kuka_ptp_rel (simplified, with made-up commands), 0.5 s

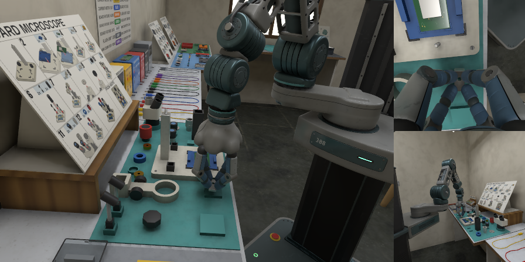R joints 62 -62 25 128 0 27 -85, 443 -145 825, 0 0 -100, 9 100 0, 16, tips 0 -17 158, 18 0 158, 0 18 158, -18 0 158. Torso joints 591. Base. Camera 868 204 1215, -64 -63 -43, -72 69 7

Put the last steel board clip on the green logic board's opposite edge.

PTP_REL {A1 0.42, A2 2.59, A3 -2.63, A4 1.64, A5 0.11, A6 0.89, A7 40.27}
GRIP(1.4)
